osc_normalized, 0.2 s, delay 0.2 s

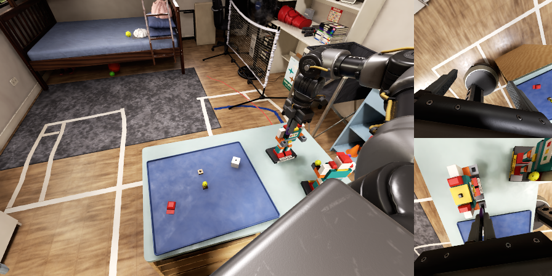R 407 -656 234, 0 0 -100, -96 26 0, 5. L 399 320 299, 0 -1 -100, 48 -88 1, 110. Base. Camera 117 -45 779, 58 -39 -72, -56 -83 0

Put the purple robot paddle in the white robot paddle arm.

[0.001, -0.002, -0.072, 0.000, 0.000, 0.000, 0.99, 0.000, 0.000, 0.000, 0.000, 0.000, 0.000, -1.00, 0.000, 0.000, 0.000]
